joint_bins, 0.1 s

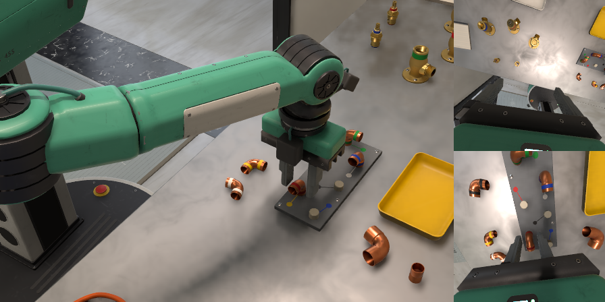R joints 89 15 -98 78 -89 82 -21, 647 -13 32, -1 0 -100, 100 -9 -1, 33. L joints 116 56 -104 92 105 -97 36, 603 374 245, 0 0 -100, 0 -100 0, 110. Torso joints 592. Camera 904 -583 688, -41 60 -69, 85 52 -5

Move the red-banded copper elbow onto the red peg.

128 128 128 128 128 128 128 77 128 128 128 128 128 128 128 255 128
